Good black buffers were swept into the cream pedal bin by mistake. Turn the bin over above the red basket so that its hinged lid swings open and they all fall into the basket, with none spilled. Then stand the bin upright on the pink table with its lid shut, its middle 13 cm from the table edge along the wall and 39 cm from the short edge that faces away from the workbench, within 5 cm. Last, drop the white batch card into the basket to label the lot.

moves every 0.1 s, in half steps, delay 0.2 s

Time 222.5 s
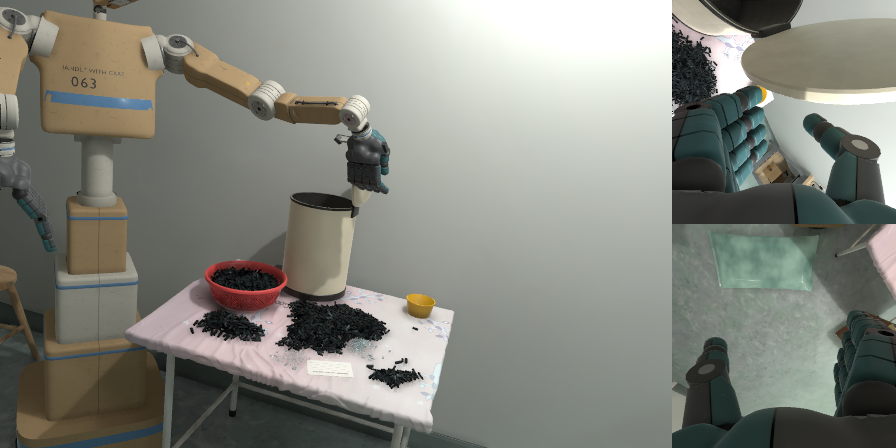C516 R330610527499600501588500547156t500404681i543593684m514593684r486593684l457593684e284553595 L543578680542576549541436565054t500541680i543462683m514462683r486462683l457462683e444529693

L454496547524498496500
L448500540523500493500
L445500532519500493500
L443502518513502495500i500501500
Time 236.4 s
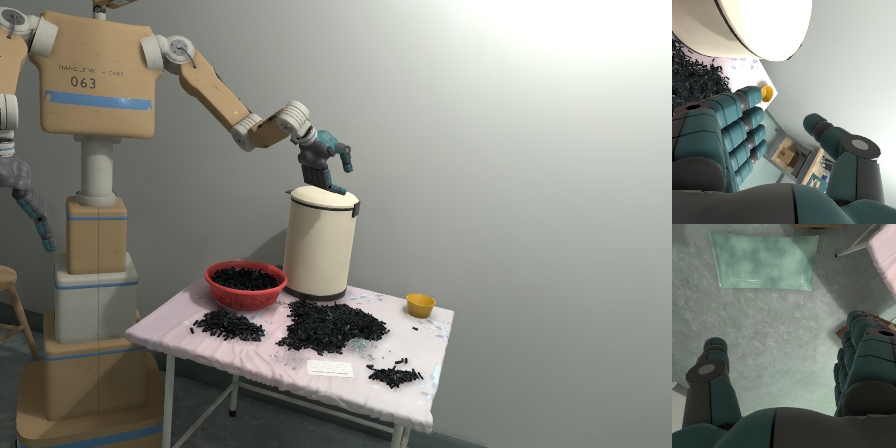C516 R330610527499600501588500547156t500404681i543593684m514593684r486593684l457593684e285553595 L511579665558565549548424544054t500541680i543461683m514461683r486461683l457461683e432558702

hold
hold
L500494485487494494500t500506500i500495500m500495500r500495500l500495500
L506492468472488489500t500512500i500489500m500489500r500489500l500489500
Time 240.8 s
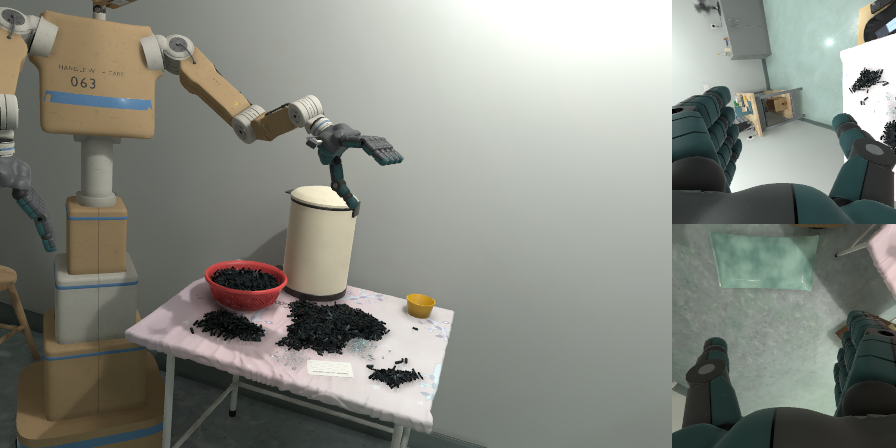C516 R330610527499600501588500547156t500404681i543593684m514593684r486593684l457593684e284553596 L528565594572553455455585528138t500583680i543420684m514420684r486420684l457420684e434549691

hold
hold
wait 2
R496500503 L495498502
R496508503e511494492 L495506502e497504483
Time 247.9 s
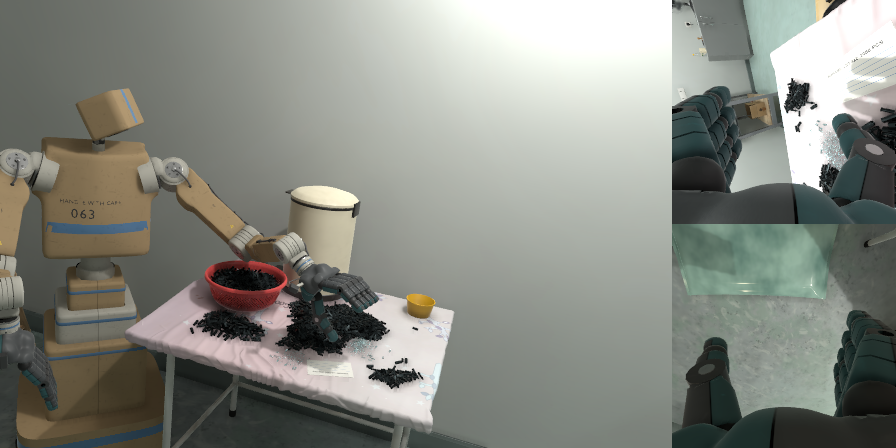C516 R330710527499600501588500547156t500404681i543593684m514593684r486593684l457593684e283661592 L528665594572553455455585528138t500583680i543420684m514420684r486420684l457420684e439652693

hold
hold
hold
hold
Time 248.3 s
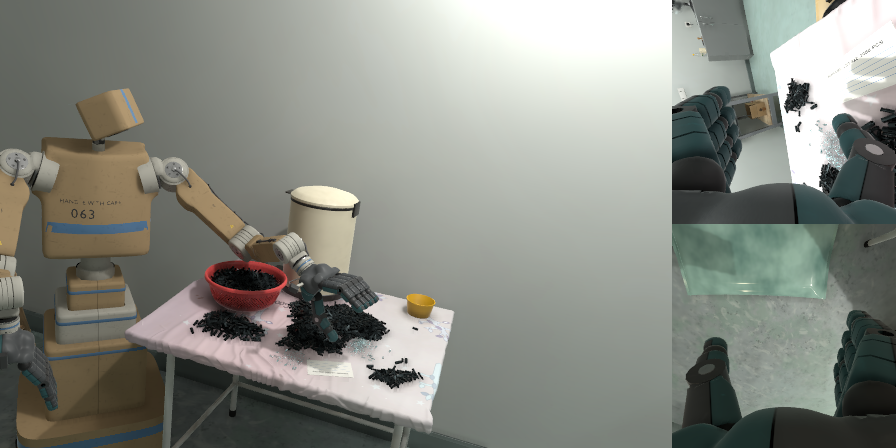C516 R330710527499600501588500547156t500404681i543593684m514593684r486593684l457593684e283661592 L527665594572553455455585528138t500583680i543420684m514420684r486420684l457420684e439652693

hold
hold
hold
hold
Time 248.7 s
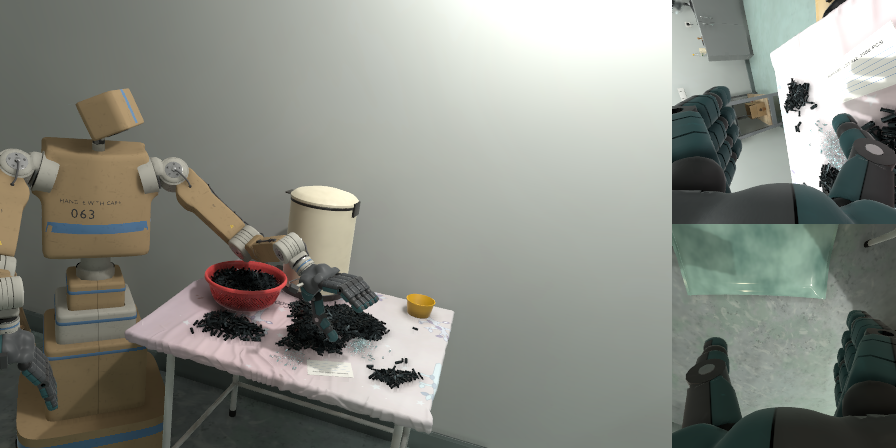C516 R330710527499600501588500547156t500404681i543593684m514593684r486593684l457593684e283661592 L527665594572553455455585528138t500583680i543420684m514420684r486420684l457420684e439652693

hold
hold
hold
hold
hold
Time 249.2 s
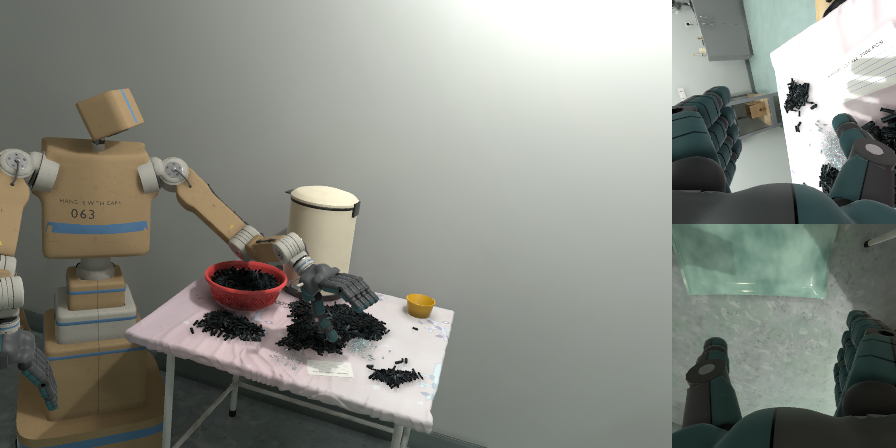C516 R330710527499600501588500547156t500404681i543593684m514593684r486593684l457593684e283661592 L527665594572553455455585528138t500583680i543420684m514420684r486420684l457420684e439652693

hold
hold
hold
hold
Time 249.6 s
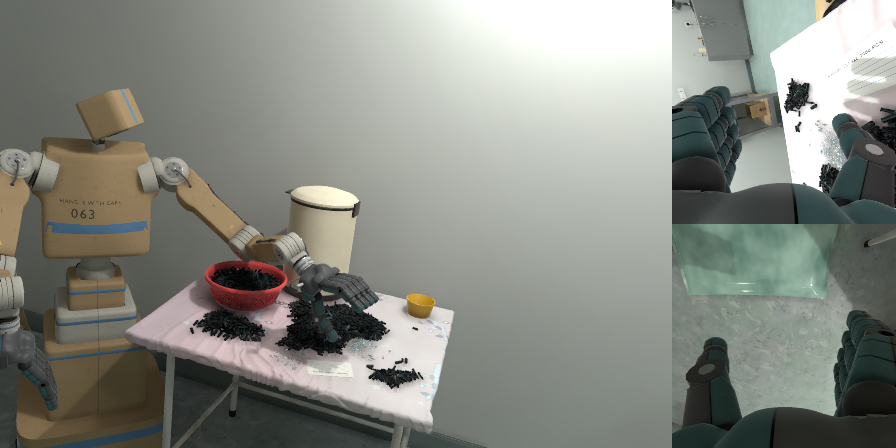C516 R330710527499600501588500547156t500404681i543593684m514593684r486593684l457593684e283661592 L527665594572553455455585528138t500583680i543420684m514420684r486420684l457420684e439652693

hold
hold
hold
hold
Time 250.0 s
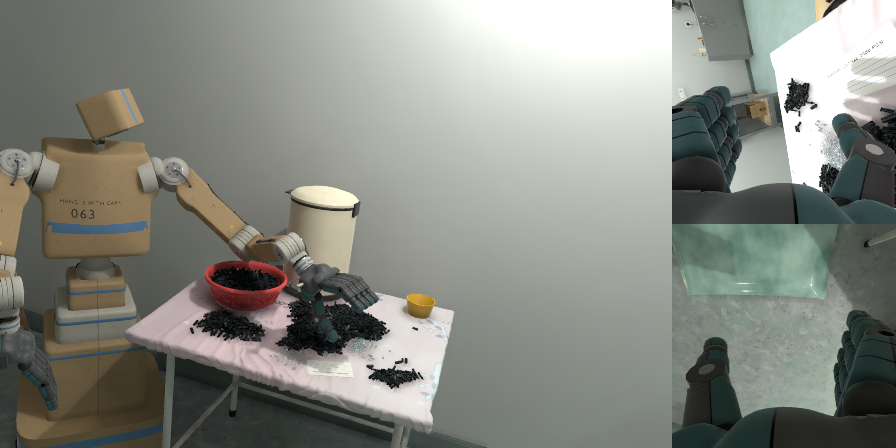C516 R330710527499600501588500547156t500404681i543593684m514593684r486593684l457593684e283661592 L527665594572553455455585528138t500583680i543420684m514420684r486420684l457420684e439652693

hold
hold
hold
hold
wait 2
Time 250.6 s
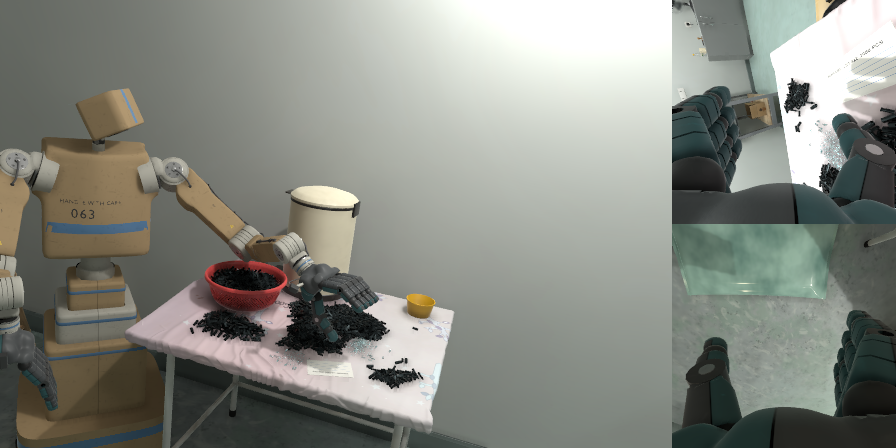C516 R330710527499600501588500547156t500404681i543593684m514593684r486593684l457593684e283661592 L528665594572553455455585528138t500583680i543420684m514420684r486420684l457420684e439652693

hold
hold
hold
hold
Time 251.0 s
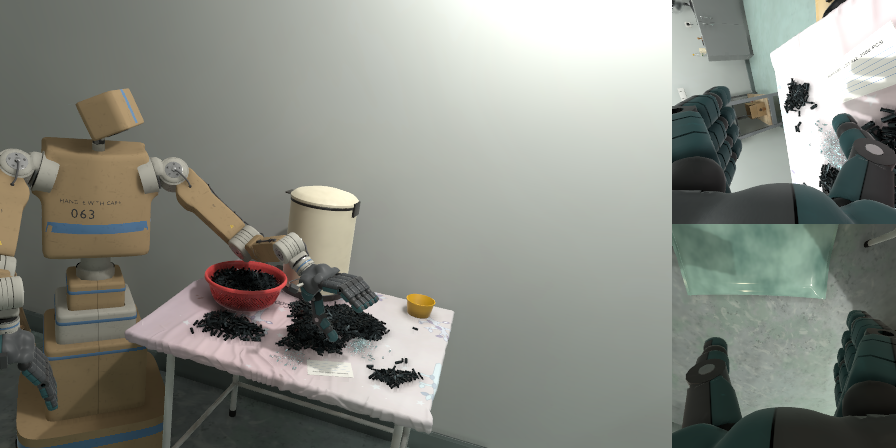C516 R330710527499600501588500547156t500404681i543593684m514593684r486593684l457593684e283661592 L528665594572553455455585528138t500583680i543420684m514420684r486420684l457420684e439652693

hold
hold
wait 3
L502514496
L506534492
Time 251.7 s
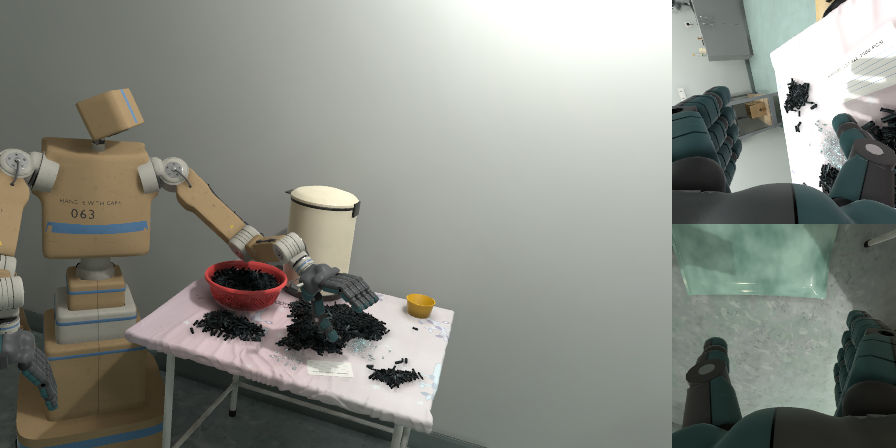C516 R330710527499600501588500547156t500404681i543593684m514593684r486593684l457593684e283661592 L527665594572553455455585528138t500583680i543420684m514420684r486420684l457420684e439652693

L506544492
L505538494502500501500
L500534496501500503500
L497526496501500503500
